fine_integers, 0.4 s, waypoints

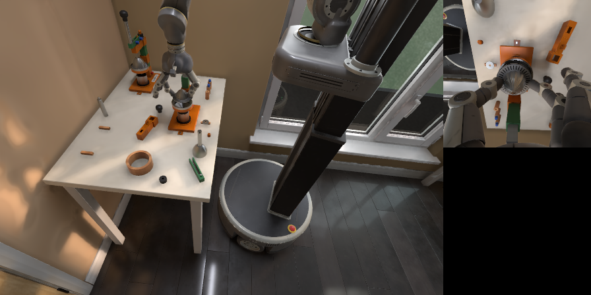R 503 109 927, 0 -2 -100, 96 27 0, 53, tips 0 -42 175, 30 96 176, 0 34 177, -30 96 176. Base. Camera 113 766 1426, 18 -65 -74, -93 -35 8
50331,10871,92710,18894,24927,-231,5253,0,-4157,17538,3034,9579,17612,0,3427,17735,-3034,9554,17630,0,0,0

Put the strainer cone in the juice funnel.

50335,10863,91995,18867,24890,-392,3792,0,-3167,17356,3034,9658,17538,0,1982,17392,-3034,9623,17575,26,0,5
